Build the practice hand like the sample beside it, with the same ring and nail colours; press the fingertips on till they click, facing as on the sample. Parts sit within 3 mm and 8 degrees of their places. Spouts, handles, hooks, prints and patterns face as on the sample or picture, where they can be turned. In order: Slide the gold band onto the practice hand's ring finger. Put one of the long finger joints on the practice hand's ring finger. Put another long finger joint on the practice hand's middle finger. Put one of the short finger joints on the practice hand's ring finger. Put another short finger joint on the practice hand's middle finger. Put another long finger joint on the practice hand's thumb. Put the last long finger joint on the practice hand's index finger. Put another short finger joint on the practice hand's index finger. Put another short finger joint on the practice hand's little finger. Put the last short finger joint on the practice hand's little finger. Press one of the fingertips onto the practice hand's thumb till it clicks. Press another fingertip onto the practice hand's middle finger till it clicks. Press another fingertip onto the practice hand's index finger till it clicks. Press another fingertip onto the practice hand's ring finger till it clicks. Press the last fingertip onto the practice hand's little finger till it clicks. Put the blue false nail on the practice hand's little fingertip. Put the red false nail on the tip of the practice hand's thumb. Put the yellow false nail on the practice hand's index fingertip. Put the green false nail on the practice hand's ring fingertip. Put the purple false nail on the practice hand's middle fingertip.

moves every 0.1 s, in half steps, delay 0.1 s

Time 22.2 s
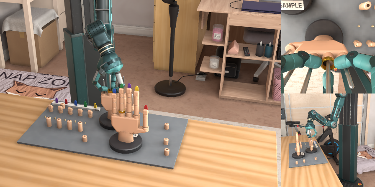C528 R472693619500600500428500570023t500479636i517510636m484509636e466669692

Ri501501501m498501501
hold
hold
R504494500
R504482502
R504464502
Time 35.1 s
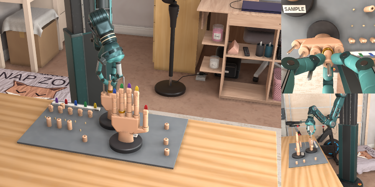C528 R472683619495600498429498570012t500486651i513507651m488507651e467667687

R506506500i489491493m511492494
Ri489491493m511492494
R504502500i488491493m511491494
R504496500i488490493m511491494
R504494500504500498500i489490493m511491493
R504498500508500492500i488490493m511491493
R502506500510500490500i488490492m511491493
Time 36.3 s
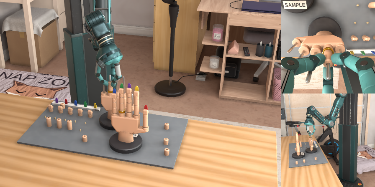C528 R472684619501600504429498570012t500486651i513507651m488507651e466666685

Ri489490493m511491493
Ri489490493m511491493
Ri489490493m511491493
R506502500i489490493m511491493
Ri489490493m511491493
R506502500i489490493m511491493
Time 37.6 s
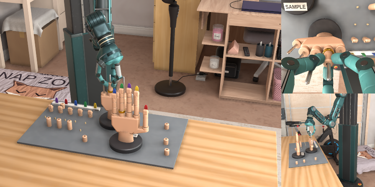C528 R472685619500600500429500570013t500485652i513508652m487507651e466667687

Rt500499500i501500500
Rt500498500i501501500m499501500
Rm499501500
hold
hold
hold
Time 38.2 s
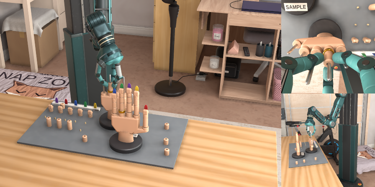C528 R472685619500600500429500570018t500483652i515509652m485508652e466667687

hold
R504488502
R504468502
R504444500m499501500
R502432498t500497500i502501500m497502500
R490442494500498502500t500496500i503502500m496502500
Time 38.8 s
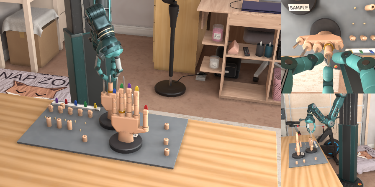C528 R472676619500600500429501570018t500483652i515509652m485509652e466665683

R472466488t500496501m497502501
R454504481500496500500i503502501
R440538475502496500500
R434562473502494500500
R432576473500494500500
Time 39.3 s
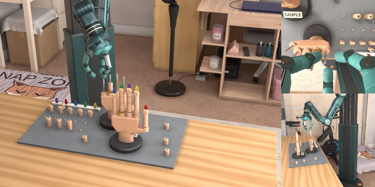C528 R460674614500600500427500568027t500478652i519511653m481511653e461661677

R434584473498494502500
R434584475498494502500
R434582475
R436582475500496502500
R448584479500494502500
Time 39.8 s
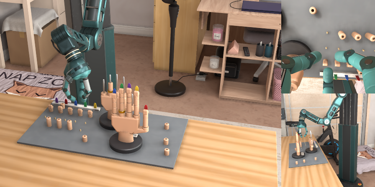C528 R441696606500600500424500565027t500478653i519511653m481511653e453662680

R462580485
R482558494
R498534500
R504516504
hold
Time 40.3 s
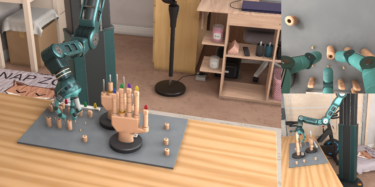C528 R433712603500600500422500563027t500478653i519511653m481511653e449661679

hold
hold
hold
hold
hold
R504498500
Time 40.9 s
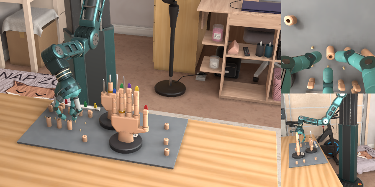C528 R433712603500600500422500563027t500478653i519511653m481511653e449661679

hold
hold
hold
R500518508
R496534512500500498500
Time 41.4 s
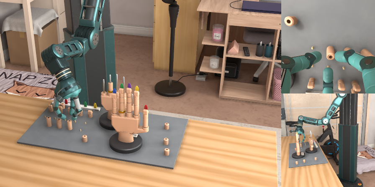C528 R433712603500600500422500563027t500478653i519511653m481511653e449661679

R498536512
R502526506
R504516502
hold
hold
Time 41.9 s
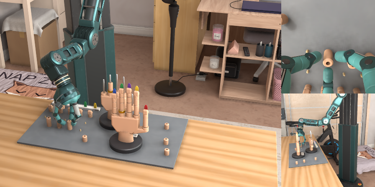C528 R432719604501600500422500563027t500478653i519511653m481511653e449661680

Rt500503500i497498500m503498500
Rt500505500i495497500m505497500
Rt500505500
Rt500505500i495497500m505497500
Rt500503499i496498498m504498498
Rt500507497i491495495m509495495
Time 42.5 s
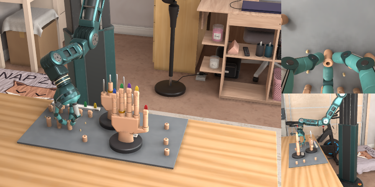C528 R432719604501600500422500563016t500484653i515508653m486508653e449661680

Rt500510495i486492492m514492492
Rt500511494i486492492m514492492
hold
hold
R504490504t500511495
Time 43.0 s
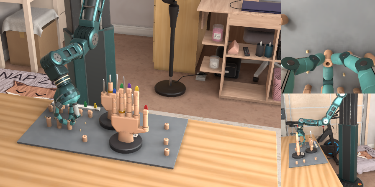C528 R432719604501600500422500563012t500485652i512507652m488507652e449661680

R506478504
R506458502
R510440502
R518428504500502502500
R530422508500506502500
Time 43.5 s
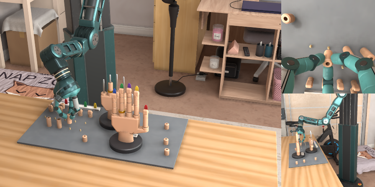C528 R433710605501600500422501563012t500485652i512507652m488507652e449661680

R542416513500510500500
R552412515500514500500
R558412517502516500500
R560414517502516500500
R564416517502518500500
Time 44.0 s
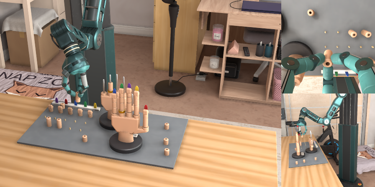C528 R443687608500600499429501571012t500485652i512507652m488507652e453662679

R570422517502522500500
R580434521500522500500
R590446525500522500500
R596462525502522500500
R596476523502522500500
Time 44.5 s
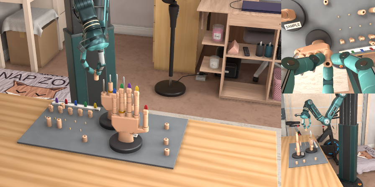C528 R462667613500600499445501583012t500485652i512507652m488507652e462660674

R574488519502516502500i488492493m512492493
R548496513502510502500i488492493m512491493
R526500506500506500500i488491493m512491493
R512502502i488491493m512491493
Ri488491493m512491493
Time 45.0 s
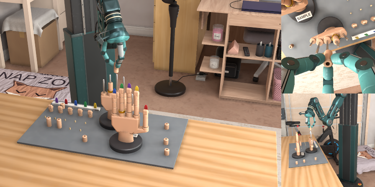C528 R478663617500600500457500590012t500485652i512507652m488507652e472659674

Ri488491493m512491493
Ri488491493m512491493
Ri488491493m512491493
Rt500512494i488491493m512491493
Ri488491493m512491493
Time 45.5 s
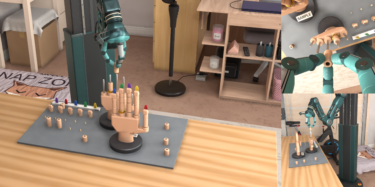C528 R478663617500600500457500590012t500485652i512507652m488507652e472660675

Ri488491493m512491493
Ri488491493m512491493
Ri488491493m512491493
Ri488491493m512491493
Ri488491493m512491493
Ri488491493m512491492
R506508500500496502500t500509496i491492495m509492495
R508516500500486502500t500507496i494494496m506494496
R508522500502478500500t500506497i495495497m505495497
R506526500502474500500t500505498i496495498m504495498
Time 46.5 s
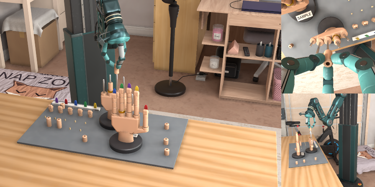C528 R479664617500600499453500588012t500485652i513507652m488507652e472660675

R504528500500470500500i497496498m503496498
R504530500500468500500t500504498i498496498m503496498
R504534502500470500500i498496498m502496498
R504540502500474500500i498497498m502497498
R504546500500478500500i498497499m502497499
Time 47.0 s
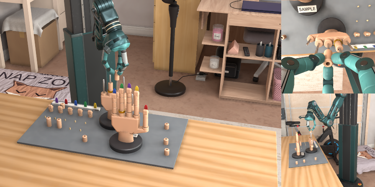C528 R479672617500600500431500572014t500485652i513508652m487507652e470662678

R504550500500482500500i498497499m502497499
R504544502500488500500t500503499i498497499m502497499
R504532502500494502500i498497499m502497499
R506520502t500502499i499498499m501498499
Rt500501500i500500499m501500500
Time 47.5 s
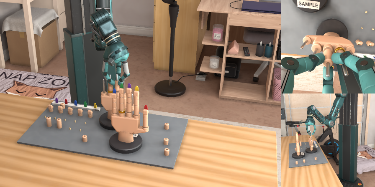C528 R478682617500600500421500562014t500485652i514508652m487508652e468665684

Rt500499500i501501500m499501500
Rt500498500i502501500m498501500
Rt500497500m498501500
Ri502501500m498501500
Rt500498500i502501500
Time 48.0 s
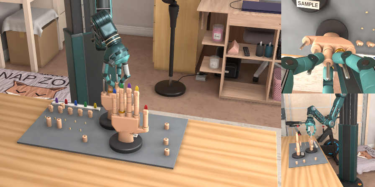C528 R479683617500600500421500562018t500483652i515509652m485508652e468665684

Rt500498500i502501501
R504502502i502501501
hold
Rt500499500i502501500
hold
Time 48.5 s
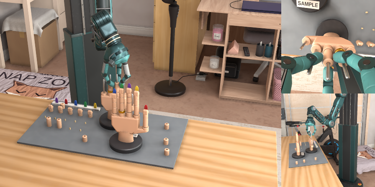C528 R479683617500600500421500561022t500481652i517510652m484509653e468665684

hold
hold
hold
hold
Ri499500500
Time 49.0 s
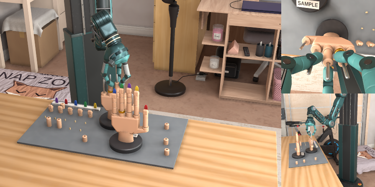C528 R479683617500600500421500561023t500480652i518511652m484509653e468665684

R506494500
R504478500
R504456502t500501500
R504436502
R498436494500502500500t500499500i501501500m498501500
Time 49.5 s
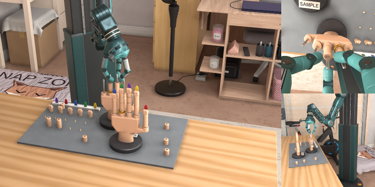C528 R478676617500600500421500561022t500481652i518510652m484509653e468664681

R488452480500506500500t500498500m497502500
R472484464502510500500
R459522447502512500500t500498501
R451550441500516502500
R449566439498522502500
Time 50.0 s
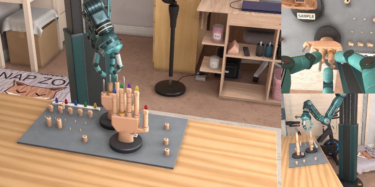C528 R471671608500600501426500568027t500478652i519511652m481511653e466658672

R449576439498524500500
R449580441498522500500
R451578443498522502500
R455580447498524502500
R463586456498520502500
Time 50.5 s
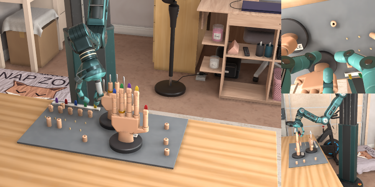C528 R456690592500600501442499582027t500478653i519511652m481511653e460657670

R470596466
R480594480
R492582492498500500500
R500560500
R504532504
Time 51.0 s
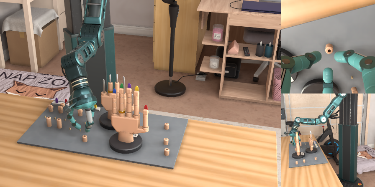C528 R450713584501600501448499585027t500478653i519511652m481511653e457654667

R504512506
hold
hold
hold
hold
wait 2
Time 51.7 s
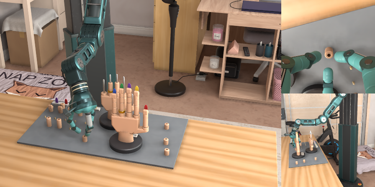C528 R450716584500600500448500585027t500478653i519511652m481511653e457654667

R504498504
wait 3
R504518508500502502500
R502534508
R504534508
R504524506
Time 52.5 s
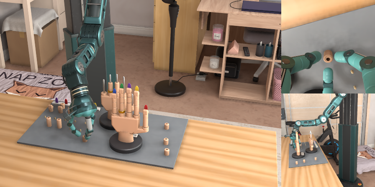C528 R449721584500600500449499586027t500478653i519511652m481511653e457654667

R504512506
hold
hold
Rt500503500i498499500m503498500
R506498508t500506500i496498500m505497500
hold
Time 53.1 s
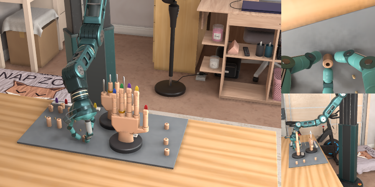C528 R449724584500600500449500586026t500478653i518511652m481511653e457653667

Rt500506500i496498500m505497500
Rt500502500i498499500m501499500
Rt500504498i495497498m506497497
Rt500508495i490494494m511494493
Rt500512494i485492492m515491491
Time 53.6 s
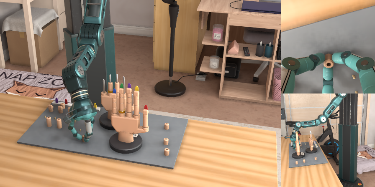C528 R449724584500600500449500586015t500485653i514508652m486508653e457653667

hold
Rt500510495
hold
hold
R506488506
R506476508
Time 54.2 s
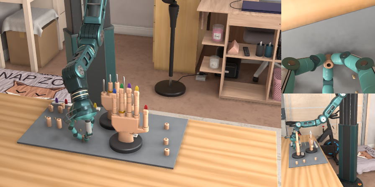C528 R449724584500600500449500586012t500487651i513507652m488507652e457653667

R506462510
R508448514
R514436526500498500500
R520430538500496500500
R523424548500496500500
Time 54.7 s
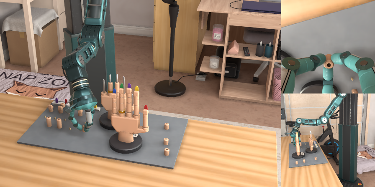C528 R450712587500600500449500586012t500487651i513507652m488507652e458657671

R525418554502496500500
R527414556502494500500
R527414556502494502500
R529416556502494502500
R535420556502492500500
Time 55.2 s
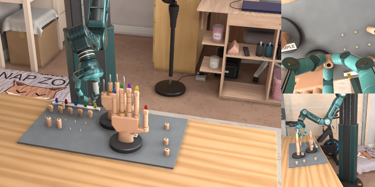C528 R456689601500600499445501584012t500487651i513507652m488507652e460662678

R547426559502492500500
R557436559502494500500
R559454551504494500500
R555470539
R540484523502496500500
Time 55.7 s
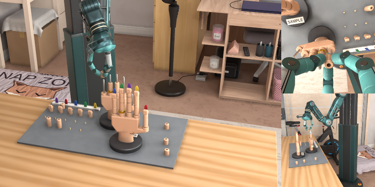C528 R467671616500600499440501580012t500487651i513507652m488507652e465662678

R522496510
hold
hold
hold
hold
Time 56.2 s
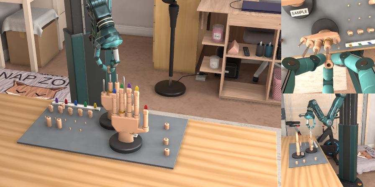C528 R472668619500600499439501579012t500487651i513507652m488507652e467662678

hold
hold
R506502500
R508504500
hold
hold
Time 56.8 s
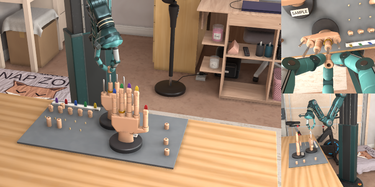C528 R472668619500600499439501579012t500487651i513507652m488507652e467662678

Ri486493492m513492493
hold
R504506500t500507497i489494494m510494495
R504512498502496502500t500505498i491496495m508495496
R506520498502492502500t500504498i493497496m507496496
R506524498500492502500t500503498i494498497m506496497
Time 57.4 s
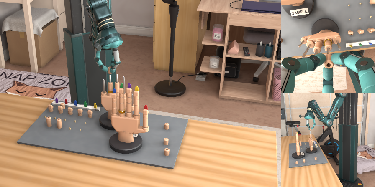C528 R472669619500600500438500579012t500486652i513507651m487507652e467662679

R506528500500494500500t500503499i495498498m505497498
R504534500500494500500t500503499i495498498m504497498
R504534500i495498498m504497498
R504526502t500502499i496498498m504497498
R506516502t500501499i498499499m502499499
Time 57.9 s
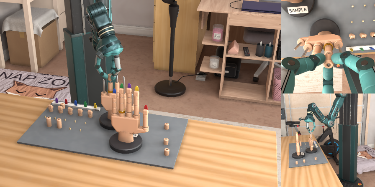C528 R472677618500600500434500575014t500486652i513508652m487508652e467665683

R506508500t500501500i499500500m501500500
Rt500499500i501500500m499500500
Rt500498500i501501500m499501500
Rt500497500i502501500m498501500
Rt500497500i502501500m497501500
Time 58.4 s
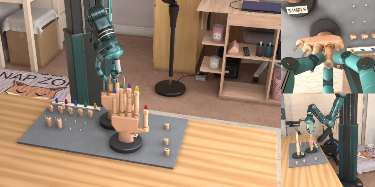C528 R472679618500600500434500575016t500484652i515508652m486508653e467665684

Rt500497500i502501500
Rm498501500
hold
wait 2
R504488500
R506470500t500498500i502501500m498501500
